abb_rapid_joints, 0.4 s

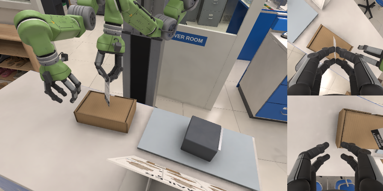R joints -11 7 48 54 136 138 37, 549 -68 125, -1 14 -99, -25 96 14, 29, tips 19 -23 147, 18 22 147, -18 23 146, -18 -23 146. L joints -24 -29 68 87 122 135 -80, 465 62 199, 35 -1 -94, 59 -77 23, 0, tips 18 6 146, 18 -6 146, -18 -4 146, -18 7 146. Torso joints 817. Base. Camera 894 329 573, -70 -20 -68, -33 94 6
T_ROB_R: MoveAbsJ [-11.4,7.1,48.1,53.9,135.9,138.0,36.8], vmax, fine, tool0;
T_ROB_R: g_MoveTo 29.0;
T_ROB_R: Set_thumb [18.6,-22.7,146.8];
T_ROB_R: Set_index [18.4,22.3,146.6];
T_ROB_R: Set_middle [-18.4,23.0,146.4];
T_ROB_R: Set_ring [-18.4,-22.9,146.2];
T_ROB_L: MoveAbsJ [-24.4,-28.7,67.6,86.6,121.6,134.7,-79.9], vmax, fine, tool0;
T_ROB_L: g_MoveTo 0.0;
T_ROB_L: Set_thumb [18.2,5.7,146.0];
T_ROB_L: Set_index [18.4,-5.6,146.1];
T_ROB_L: Set_middle [-18.4,-4.0,146.5];
T_ROB_L: Set_ring [-18.4,7.1,146.0];
Set_torso [816.6];
Set_base [0.0,0.0,0.0];

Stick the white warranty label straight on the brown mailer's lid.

T_ROB_R: g_MoveTo 29.3;
T_ROB_R: Set_thumb [18.6,-22.7,147.0];
T_ROB_R: Set_index [18.4,22.5,146.6];
T_ROB_R: Set_middle [-18.4,23.4,146.5];
T_ROB_R: Set_ring [-18.4,-23.3,146.3];
T_ROB_L: MoveAbsJ [-29.0,-28.8,57.2,98.8,122.2,127.9,-50.7], vmax, fine, tool0;
T_ROB_L: Set_thumb [18.2,-3.9,141.5];
T_ROB_L: Set_index [18.4,10.1,138.5];
T_ROB_L: Set_middle [-18.4,12.7,138.0];
T_ROB_L: Set_ring [-18.4,-8.1,138.4];
